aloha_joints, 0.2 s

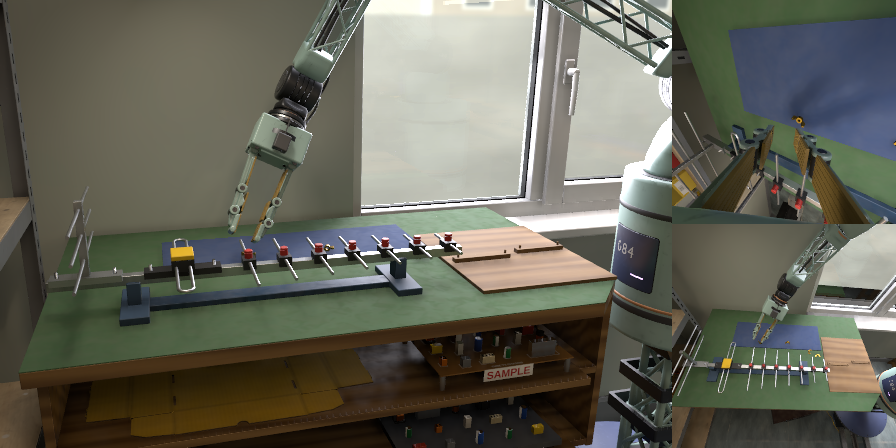R joints 28 54 96 65 39 6, 904 -245 883, 42 42 -80, -90 10 -42, 41. Torso joints 157. Base. Camera 1041 1078 1293, -23 -93 -29, -97 24 0
[0.489, 0.935, 1.670, 1.143, 0.681, 0.105, 0.23, 0.157, 0.000, 0.000, 0.000]

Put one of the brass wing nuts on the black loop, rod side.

[0.434, 0.917, 1.627, 0.859, 0.610, 0.161, 0.23, 0.157, 0.000, 0.000, 0.000]
